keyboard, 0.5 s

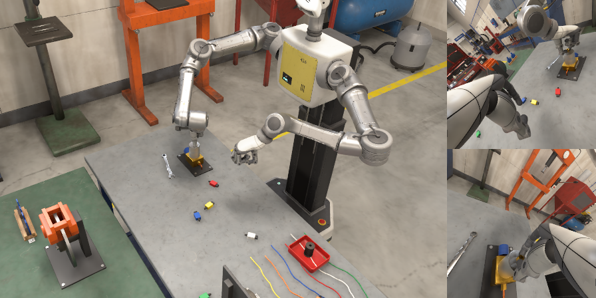R -97 1178 1482, 0 100 0, -7 0 100, 0, tips 18 39 122, 20 62 124, 7 49 68, -12 47 60. L 113 1072 1226, 0 100 0, 100 0 8, 12, tips 16 -31 122, 18 -70 123, 7 -47 80, -11 -44 71. Base. Camera 1299, 2 63 77, 100 -3 0

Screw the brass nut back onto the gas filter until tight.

R> s2 e57 thumb 0 0 1
